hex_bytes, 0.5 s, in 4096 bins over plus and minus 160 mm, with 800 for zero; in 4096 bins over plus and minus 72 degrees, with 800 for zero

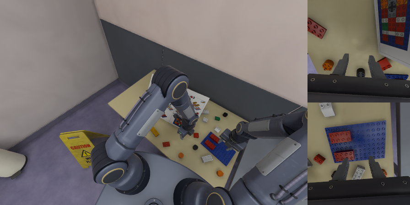R 422 723 213, 0 100 0, 65 0 -76, 46. L 205 762 289, 7 99 -8, 77 0 64, 46. Base. Camera 828, 0 80 59, 100 0 0

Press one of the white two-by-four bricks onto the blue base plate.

3A3797A277FF800A4C95ECB84B27A280585482095F800800800
